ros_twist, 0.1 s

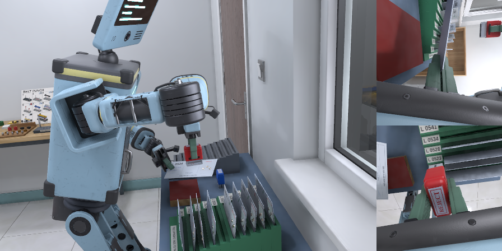R 313 -154 261, 2 1 -100, 8 -100 -1, 26. L 231 112 106, 38 -91 -15, -27 -26 93, 0. Base. Camera 260 -1280 681, 4 96 -27, 99 -6 -8

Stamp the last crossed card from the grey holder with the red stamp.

right_twist: {linear: {x: -0.027, y: 0.153, z: -0.158}, angular: {x: 0.01, y: -0.04, z: 0.07}}
right_gripper: {position: 0.000}
left_twist: {linear: {x: -0.075, y: -0.050, z: -0.039}, angular: {x: -0.38, y: 0.26, z: 0.51}}
left_gripper: {position: 0.000}
cmd_vel: {linear: {x: 0.000, y: 0.000}, angular: {z: 0.00}}
